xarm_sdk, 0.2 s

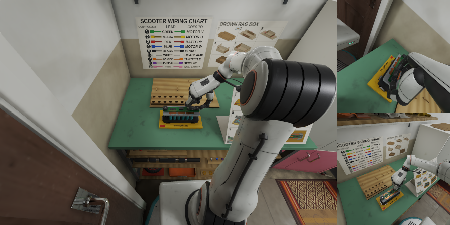R 515 -31 93, -1 2 -100, -7 100 2, 7, tips 25 45 154, 26 86 156, 9 62 97, -14 57 87, -30 57 78. Base. Camera 20 152 635, 66 -3 -75, -5 -100 0
arm.set_servo_cartesian([514.6, -31.0, 92.7, 178.7, -0.7, -175.8])
arm.set_gripper_position(45)
arm.move_thumb(24.6, 45.4, 153.7)
arm.move_index(25.6, 86.4, 156.1)
arm.move_middle(8.9, 61.6, 96.9)
arm.move_ring(-13.6, 57.2, 86.7)
arm.move_little(-29.6, 56.8, 77.8)
base.move(0.0, 0.0, 0.0)

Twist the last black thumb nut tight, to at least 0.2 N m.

arm.set_servo_cartesian([513.8, -32.2, 93.8, 178.7, -0.2, -201.6])
arm.set_gripper_position(0)
arm.move_thumb(25.5, 53.5, 150.4)
arm.move_index(27.0, 77.7, 151.8)
arm.move_middle(8.9, 61.6, 92.9)
arm.move_ring(-14.6, 58.3, 82.7)
arm.move_little(-29.7, 57.9, 74.8)
base.move(0.1, 0.1, 0.0)
